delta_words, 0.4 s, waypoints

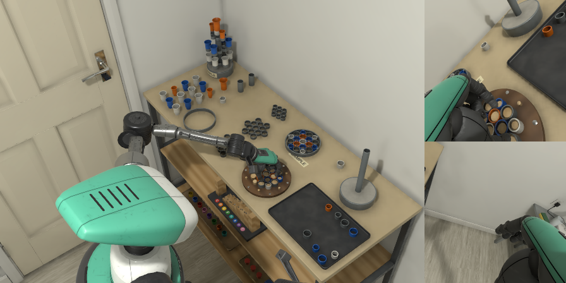R 187 1133 508, 0 100 0, 97 0 23, 96, tips 15 -12 123, 21 106 124, 4 106 125, -13 107 122, -28 104 102. L 99 1334 1117, 5 100 0, -94 5 -33, 26, tips 15 -19 125, 15 -75 126, 6 -44 73, -10 -40 62, -22 -40 57. Base. Camera 1395, -6 71 70, 100 8 0

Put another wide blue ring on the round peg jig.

R right 1 L right 115 up 3 near 95 tipaway 0t500500500i500499500m500500501r500500503l500500503 B500500500
